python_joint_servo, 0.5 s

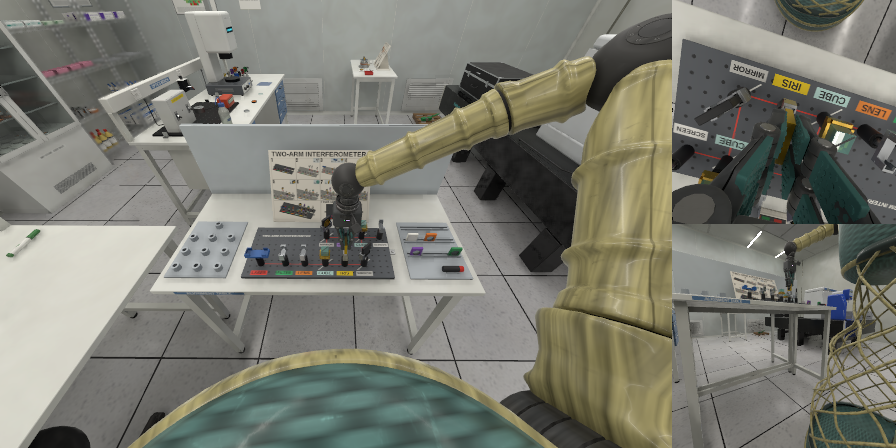R joints 124 33 47 123 -75 -57 -99, 598 -97 1005, 0 0 -100, 11 99 0, 8. Torso joints 707. Base. Camera 131 -10 1558, 70 -8 -71, -12 -99 0
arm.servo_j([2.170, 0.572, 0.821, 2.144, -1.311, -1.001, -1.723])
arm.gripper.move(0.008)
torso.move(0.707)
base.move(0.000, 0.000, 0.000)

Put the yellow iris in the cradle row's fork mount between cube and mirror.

arm.servo_j([2.159, 0.564, 0.811, 2.142, -1.325, -0.986, -1.715])
arm.gripper.move(0.001)
